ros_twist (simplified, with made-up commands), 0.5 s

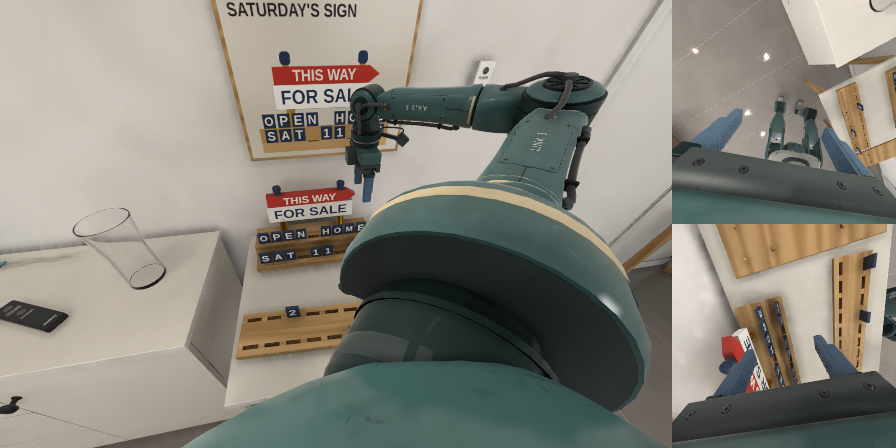R 300 -564 291, 0 -2 -100, -67 75 -1, 80. L 383 164 508, 0 0 -100, 0 -100 0, 110. Base. Head -58 40. Camera 74 -72 617, 41 -65 -64, -85 -53 0

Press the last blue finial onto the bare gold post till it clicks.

right_twist: {linear: {x: -0.062, y: 0.036, z: 0.003}, angular: {x: 0.01, y: 0.00, z: 0.00}}
right_gripper: {position: 0.080}
left_twist: {linear: {x: 0.000, y: 0.000, z: 0.000}, angular: {x: 0.00, y: 0.00, z: 0.00}}
left_gripper: {position: 0.110}
cmd_vel: {linear: {x: 0.000, y: 0.000}, angular: {z: 0.000}}
head: {pan: 0.00, tilt: 0.00}
